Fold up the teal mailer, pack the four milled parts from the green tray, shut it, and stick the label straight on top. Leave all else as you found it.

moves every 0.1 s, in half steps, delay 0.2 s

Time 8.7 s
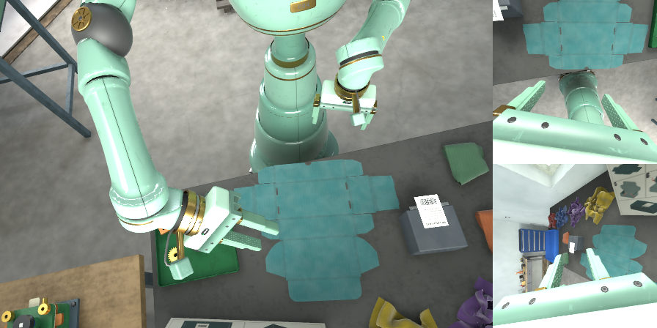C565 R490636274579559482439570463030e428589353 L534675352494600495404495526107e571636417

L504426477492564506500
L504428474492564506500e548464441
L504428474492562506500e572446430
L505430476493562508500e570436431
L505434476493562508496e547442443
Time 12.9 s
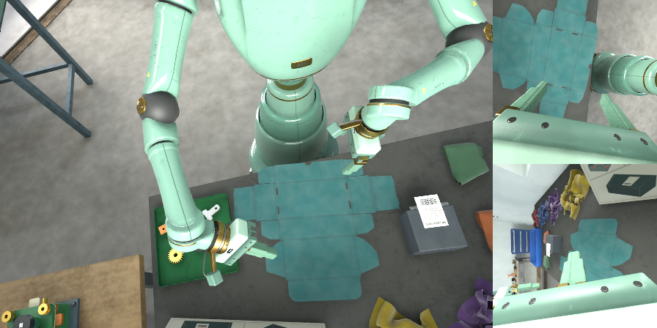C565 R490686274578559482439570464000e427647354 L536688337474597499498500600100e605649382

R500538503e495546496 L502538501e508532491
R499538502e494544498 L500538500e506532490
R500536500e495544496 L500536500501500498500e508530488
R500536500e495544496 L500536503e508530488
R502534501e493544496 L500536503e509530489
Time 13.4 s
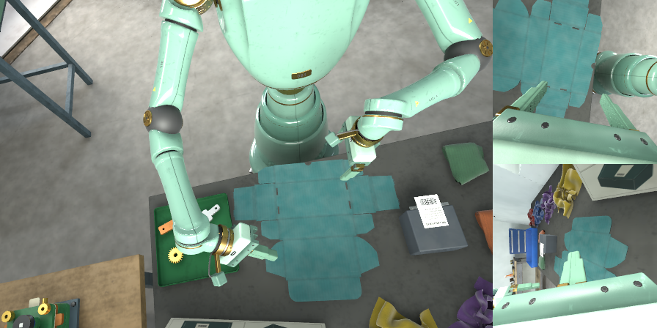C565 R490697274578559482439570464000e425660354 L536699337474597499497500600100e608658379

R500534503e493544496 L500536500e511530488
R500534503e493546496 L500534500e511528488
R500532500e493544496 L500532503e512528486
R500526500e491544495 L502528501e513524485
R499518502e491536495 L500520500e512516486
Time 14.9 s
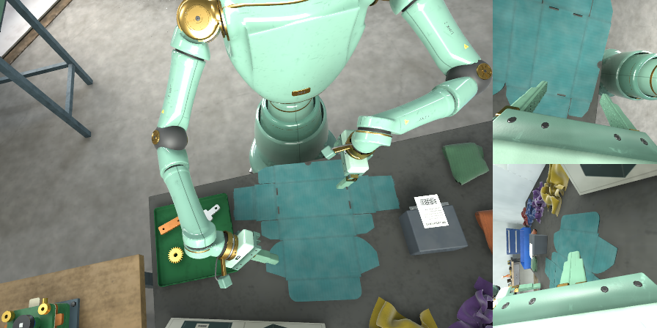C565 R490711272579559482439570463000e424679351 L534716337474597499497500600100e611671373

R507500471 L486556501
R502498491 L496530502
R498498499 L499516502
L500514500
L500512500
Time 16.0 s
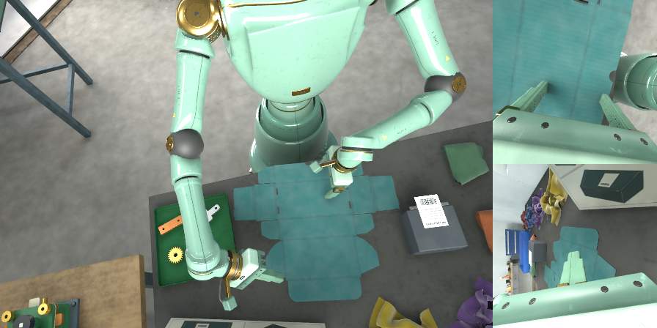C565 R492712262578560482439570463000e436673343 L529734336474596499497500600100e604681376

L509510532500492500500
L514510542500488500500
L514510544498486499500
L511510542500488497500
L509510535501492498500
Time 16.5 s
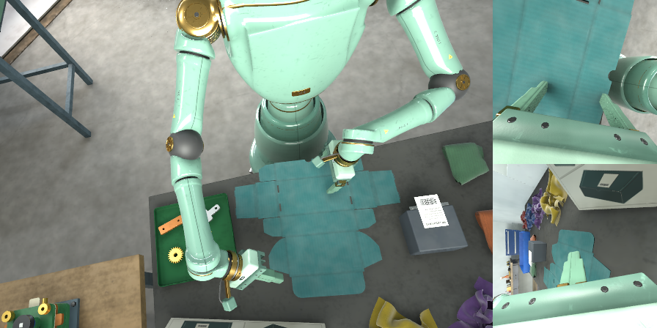C565 R492712262578559482439570463000e435673343 L531734341473596497490500600100e608682379

L507510525498494499500
L505506515489496498500
L503502508477500496500
L502498507468500494500
L502496507464500493500
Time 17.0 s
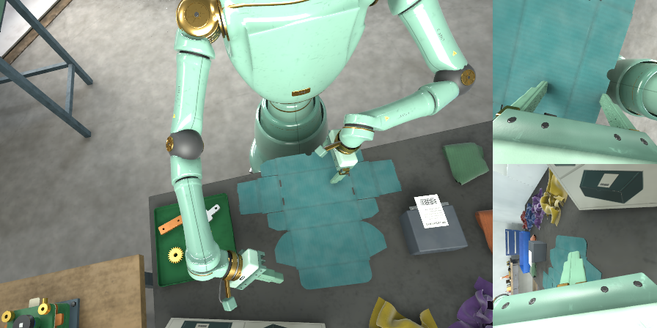C565 R492712262578559482439570463000e435673343 L533734347474596491482504598100e612682383

L500496506467500492500
L500496506471500493500
L499498504477500496500
L500500503486500498500
hold
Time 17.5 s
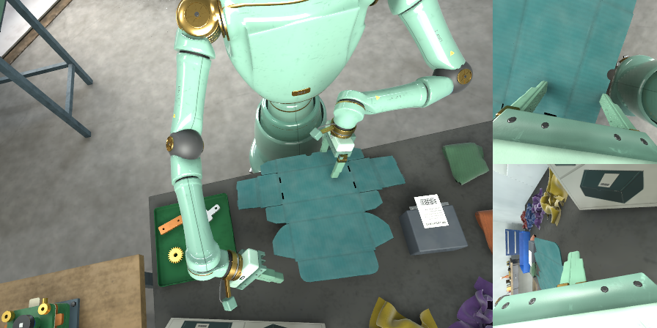C565 R492712262578560482439570463000e435673343 L533731349480591464483533593100e613686388

L500502500498500499500
hold
hold
hold
R526520507503508500500
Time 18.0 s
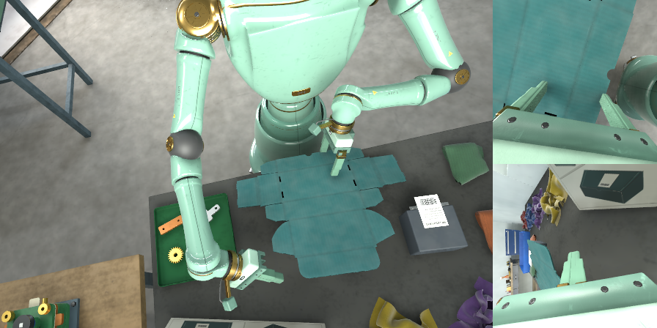C565 R492712262578560482439570463000e435673343 L533731349481589458483539591100e613687389

R552538513503514500500
R559528512
R551510505
R547502501
R543502503 L500504500500502500500
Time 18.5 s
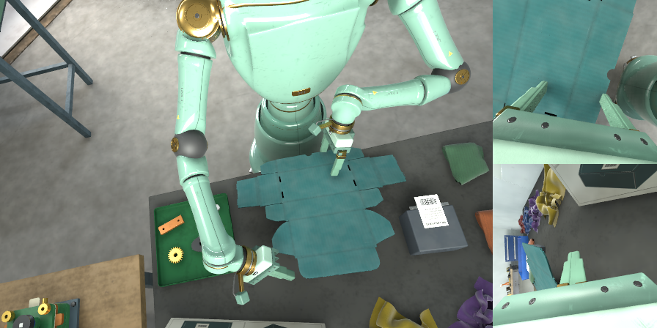C565 R501717264577560478437570467000e438678346 L533731349481589459484539591100e613687389

R527500502500502500500 L501510498514508502500
L501516496531512504500
L504516493539508504500
L504518493539504504500
R500500500 L502516494533502502500
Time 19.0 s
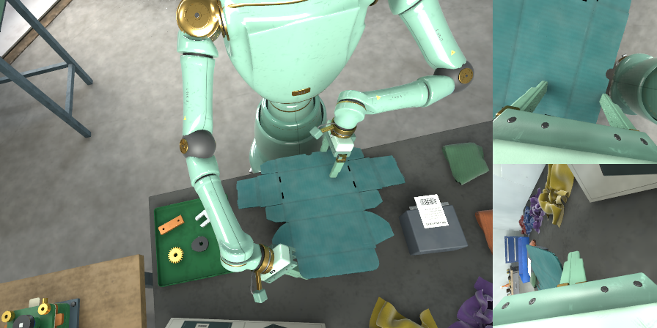C565 R510717264577560478436570468000e443678345 L532732349477593471488527595100e614685386

L504516495523500501500
L503516497514500499500
R502494501 L501516498511500499500
R499474510501500498500 L503518500513502501500
R497450524503500497500 L502522501514502502500
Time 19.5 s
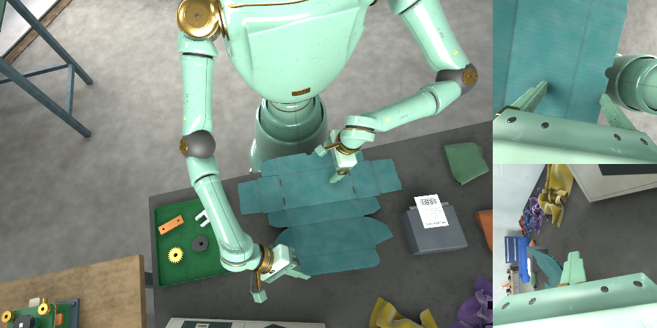C565 R509718264577560478436570468000e442678345 L533734348474596497488500599100e612681381

R496426544508500494500
R495410564516500490500
R493412584528500490500
R491420601535500491500e422476517
R489440613535498493500 L502524501511500499500
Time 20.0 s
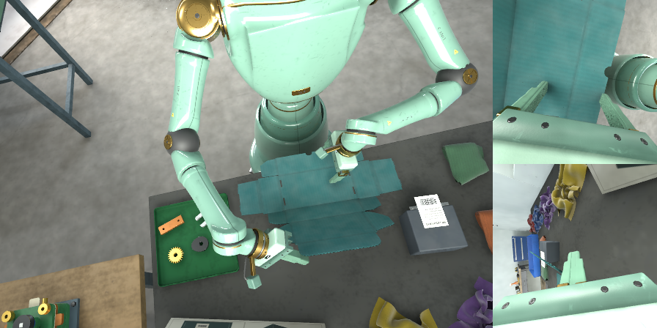C565 R508702274579558480439574473000e429678348 L533734348473596501489496599099e612680380

R488462620534494495500
R488488617528490495500
R489508591515486498500
R501508493500496500500
R514506390483508501500
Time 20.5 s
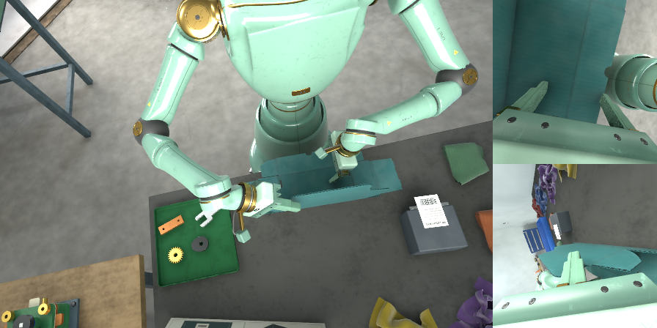C565 R505688305583556498444583494000e410674356 L533734348473596501489496599099e612680380

R522534341466508505500
R519572339457504507500 L502524501
R513604363462500510500
R511620390473500513500
R506594429482502511500 L502504501
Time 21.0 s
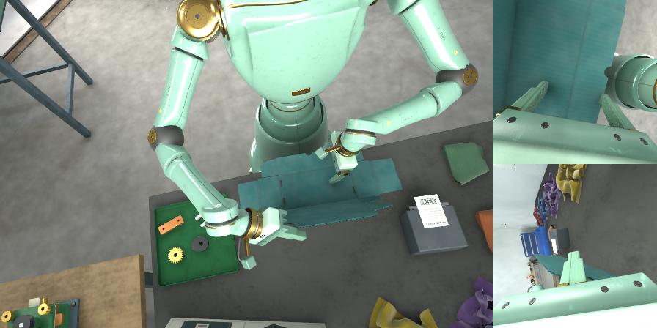C565 R508696281581556486442578478000e424677349 L533734348473596501489496599099e612680380

R502544470 L502470501510500501497
R498510493 L524454494507500498500
L561462484501500496496
R500500503499500502500 L588482476498500493500
L593492472497502492496
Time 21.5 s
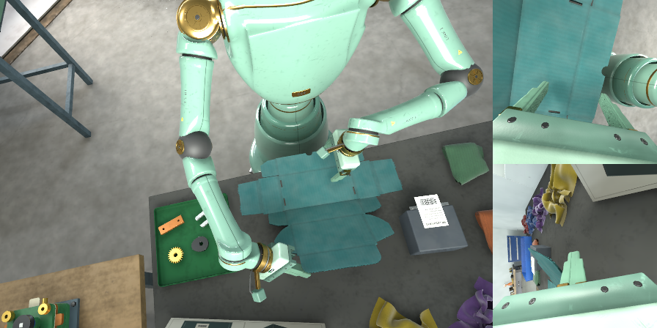C565 R509714265578559478437571468000e440679345 L535728347474597503489494599096e614676378

L593500472497502492500
L592508477497500492496
R500500500 L591520481497500492500
L590530482495500490500e525504538
L566530488
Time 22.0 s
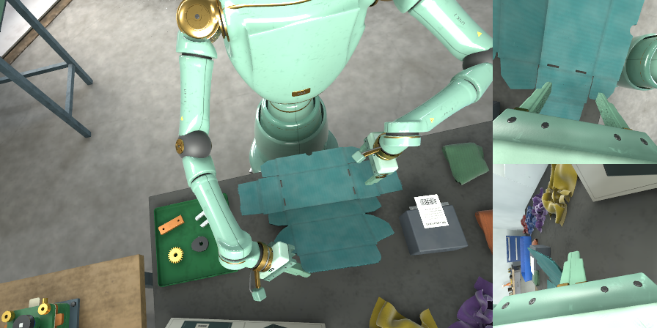C565 R509714266578559478437571468000e440679345 L560726340481598500489498599084e626669386

L527524497498500496500
L504518501
L500516500
L500514500
L499512502
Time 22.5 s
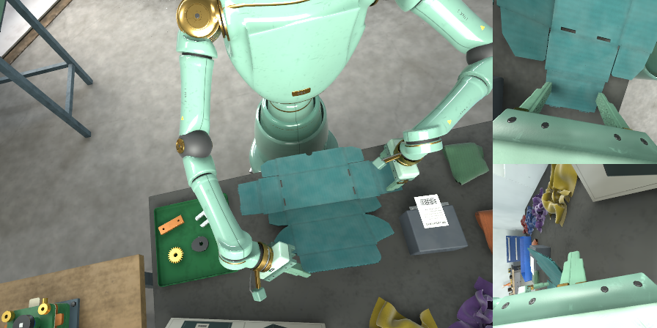C565 R509715265577559478437571468000e440678345 L574733337486599498489500599084e630671391

L499518502
L499524502
L499526502
hold
hold
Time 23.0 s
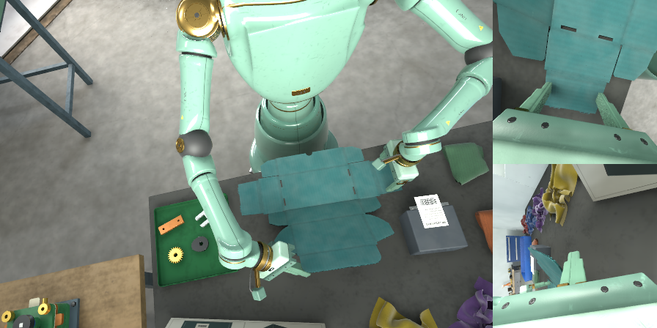C565 R509714266578559478437571468000e440678345 L574734337486599498489501599084e629671391

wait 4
R501502496
hold
R501500496
hold
hold
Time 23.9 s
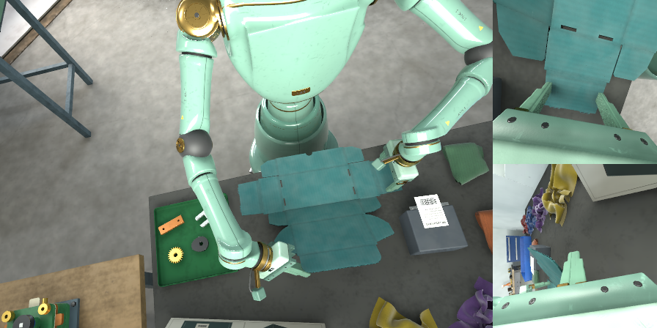C565 R509714266578559478437571468000e440678345 L574734337487599498489500599084e629672391

R505448528508500494500
R507398562516500490500
R499396587525500493500
R493414600533500492500
R490436616536498492500
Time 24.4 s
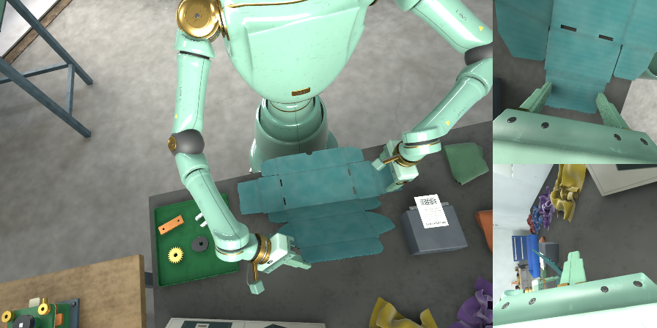C565 R510703272580557481439574472000e433678347 L574734337487599498489500599084e629672391

R487460627536494495500
R485492630530486497500
R484520624521480497500
R487548603515480498500
R492572576513482501500
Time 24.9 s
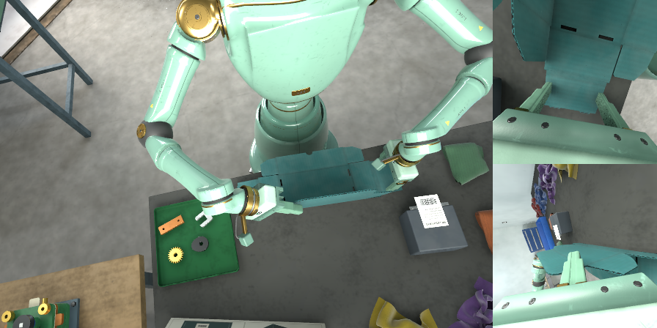C565 R506689304583556499444582493000e412675355 L574734337487599498489500599084e629672391

R498584548510484501500
R496588529508488499500
R499584513
R503578500
R504562493499502502500
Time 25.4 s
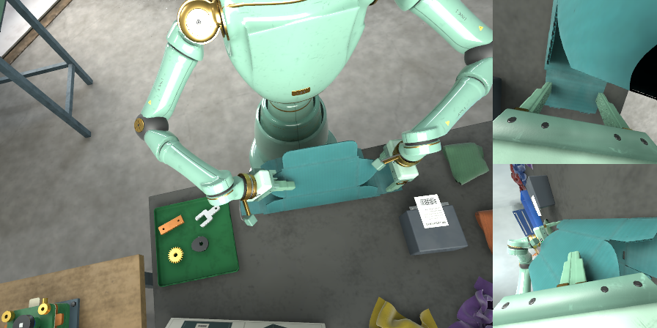C565 R503707322582555517446584493000e407682365 L574734337487599498489500599084e629672391

R502546489497506503500
R501530493496506502500
R500522500497504500500
hold
R500510497497502503500
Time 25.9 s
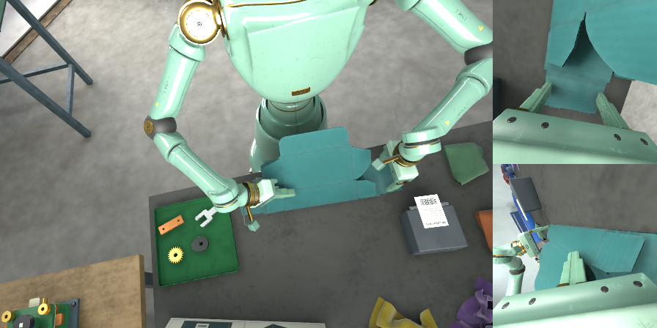C565 R504721322582555515446584494000e411687368 L574734337487599498489500599084e629672391

R498494493496506502500
R495476488495510503500
R484456478493510502500
R474446466494508500500
R467452450497506500500
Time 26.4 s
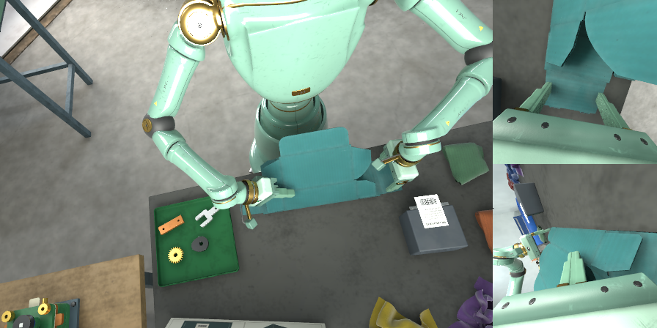C565 R503720321583555509445583494000e409687369 L574734337486599498489500599084e629672391

R464462432
R463480415498502499500
R455498405497502500500
R436516415
R422526437493500502500 L499522502
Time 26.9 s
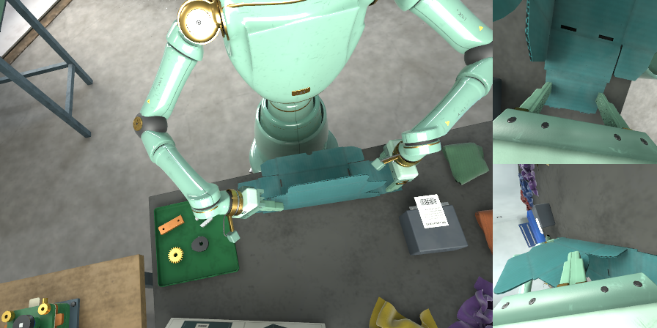C565 R494708306584555503445583494000e407681364 L574734337486599498490500599084e629672391

R434520488468484506500 L499498502
R459508535441466513500 L492470501500498503484
R474502560429458515500 L453458493496498510500
R479506567427456516500 L410466488497498516482
R483512565429456515500 L389482478497498519500
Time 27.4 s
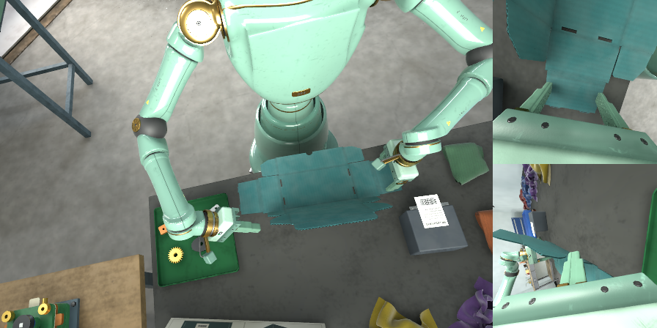C565 R478712297581559499444576467000e405679365 L573732337486599498489500599070e630670391

R487514563429456515500 L389492472499500520484
R493514566429456515500e467506572 L390500471499500520500
R495516567429456515500e471508576 L392506469497498519484
R496518565429456515500 L391514466496498520500
R499518565429456515500 L400520466497500519500
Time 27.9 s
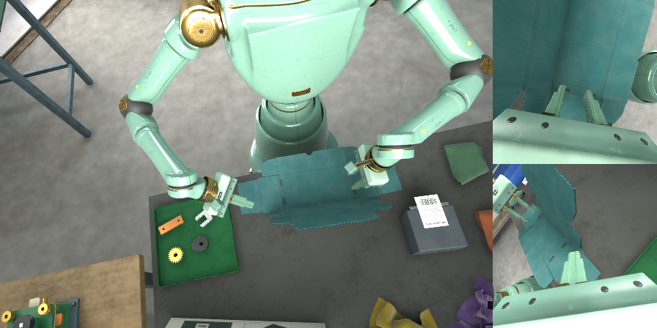C565 R473715314573567486462522410000e393680383 L545727331469595497489500599036e617675380

R502520565429456515500 L439520479498500511500
R507522568430458513500e496512587 L481518494
R523522581440462511500e506520593 L500518500
R536524592448468511500e517522597 L502516501
R546528593452472509500 L500514500
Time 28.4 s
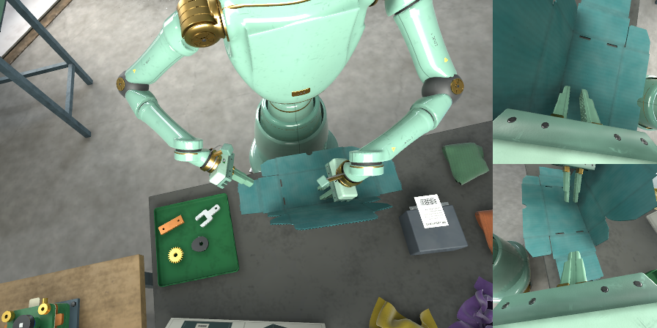C565 R473721332572563470503454411000e388681405 L525732324458591495488500599020e602681375

R556530591454472510500 L502514501
R566532579454472510500 L502518501
R573536566455474509500 L502524501
R572536552458476509500e551536542
R565532535465478507500e547534525
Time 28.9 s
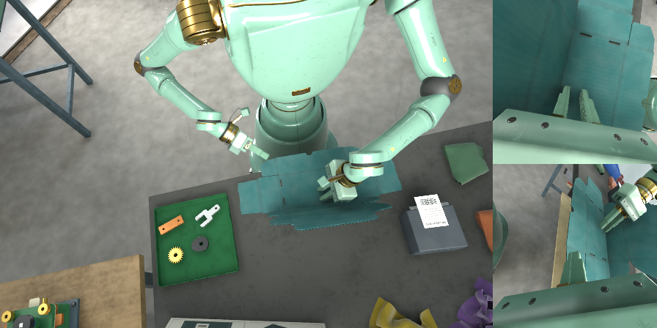C565 R487729357575555463531421447000e396688429 L525734324457590494488501599020e602682375

R550522519476484506500e532524509
R531514511486490504500e517514502
R513506506e507506501
R503502500
R500500497500500500500
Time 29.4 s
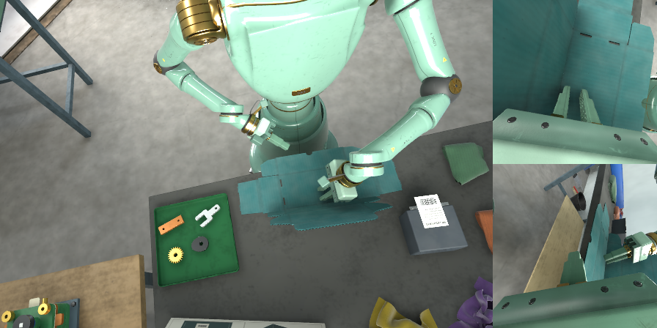C565 R502736366578548461543412478000e407696436 L525734324457590494488501599020e602682375

hold
R500502497
R502510486
R507518471
R510512458
R514498451
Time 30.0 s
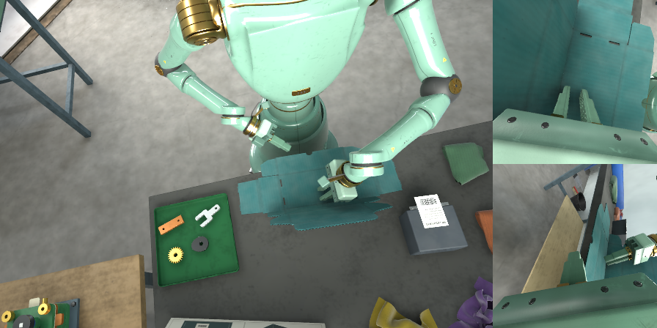C565 R503738364578548461543412478000e407696434 L525734324457590494488501599020e602683375

R510484461
R505468473
R504460480e510506495 L499524504
R506456478e511508496
R507454474e510510485
